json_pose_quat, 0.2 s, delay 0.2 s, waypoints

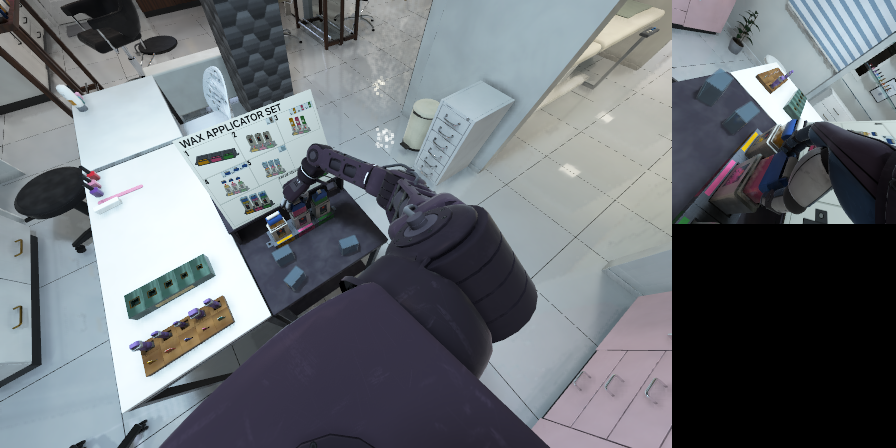R 495 -246 151, 13 1 -99, 18 98 3, 44, tips 12 9 105, 19 66 105, 5 66 105, -9 36 47, -18 35 43. Base. Head -44 61. Camera 98 -49 783, 35 -34 -88, -69 -72 0
{"arm": {"position": [0.495, -0.246, 0.151], "rotation": [0.063, 0.092, 0.994, 0.010], "gripper": 0.044, "thumb": [0.012, 0.009, 0.105], "index": [0.019, 0.066, 0.105], "middle": [0.005, 0.066, 0.105], "ring": [-0.009, 0.036, 0.047], "little": [-0.018, 0.035, 0.043]}, "base": [0.000, 0.000, 0.000], "head": [-0.766, 1.064]}

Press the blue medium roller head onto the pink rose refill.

{"arm": {"position": [0.495, -0.246, 0.144], "rotation": [0.066, 0.091, 0.994, 0.007], "gripper": 0.030, "thumb": [0.015, 0.041, 0.097], "index": [0.018, 0.051, 0.102], "middle": [0.005, 0.052, 0.101], "little": [-0.018, 0.034, 0.044]}, "base": [0.000, 0.000, 0.001], "head": [-0.756, 1.061]}
